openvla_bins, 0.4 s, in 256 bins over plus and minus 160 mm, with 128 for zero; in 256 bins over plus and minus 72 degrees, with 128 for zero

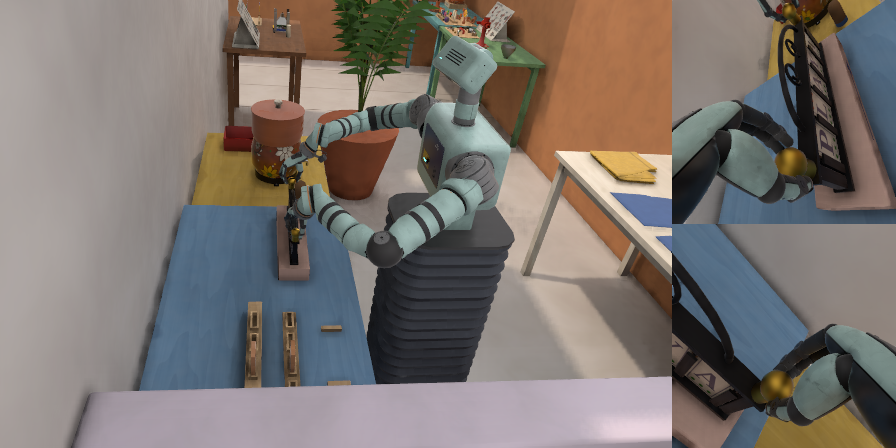R -160 -154 1908, -9 83 55, -99 0 -15, 21, tips 5 21 104, 16 55 105, 4 55 105. L -123 24 1646, -9 83 55, 57 50 -66, 35, tips 13 -15 104, 17 -63 105, 4 -63 105. Base. Camera 1113, 9 -83 -55

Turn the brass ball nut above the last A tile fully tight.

128 127 128 128 133 132 19 130 128 127 128 128 128 128 128 128 128 128 128 128 128 128 107 128 127 128 128 128 128 128 128 128 128 128 128
